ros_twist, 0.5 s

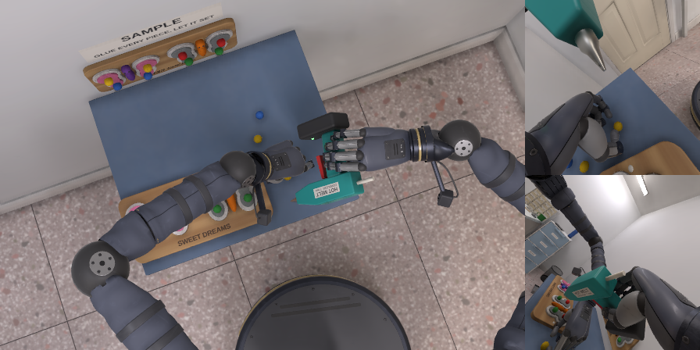R 493 -21 1013, 16 72 -68, -15 70 70, 22, tips 16 27 125, 21 64 125, 4 63 125, -12 61 122, -28 60 109. L 510 59 796, 0 0 -100, -22 98 0, 13, tips 17 -27 106, 18 -67 108, 6 -44 74, -10 -40 66, -21 -39 60. Base. Camera 318 136 2164, 14 -2 -99, -13 -99 0

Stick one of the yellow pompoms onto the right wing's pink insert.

right_twist: {linear: {x: 0.000, y: 0.000, z: 0.000}, angular: {x: 0.00, y: 0.00, z: 0.00}}
right_gripper: {position: 0.007}
right_thumb: {thumb_x: -0.002, thumb_y: 0.000, thumb_z: 0.000}
right_index: {index_x: 0.000, index_y: 0.000, index_z: 0.000}
right_middle: {middle_x: -0.001, middle_y: 0.000, middle_z: -0.002}
right_ring: {ring_x: 0.000, ring_y: 0.000, ring_z: 0.000}
right_little: {little_x: 0.000, little_y: 0.000, little_z: 0.000}
left_twist: {linear: {x: -0.001, y: 0.001, z: -0.031}, angular: {x: 0.00, y: 0.00, z: 0.00}}
left_gripper: {position: 0.007}
left_thumb: {thumb_x: 0.000, thumb_y: -0.008, thumb_z: 0.000}
left_index: {index_x: 0.000, index_y: 0.011, index_z: 0.000}
left_middle: {middle_x: 0.000, middle_y: 0.000, middle_z: 0.000}
left_ring: {ring_x: 0.000, ring_y: 0.000, ring_z: 0.000}
left_little: {little_x: 0.000, little_y: 0.000, little_z: 0.000}
cmd_vel: {linear: {x: 0.000, y: 0.000}, angular: {z: 0.000}}
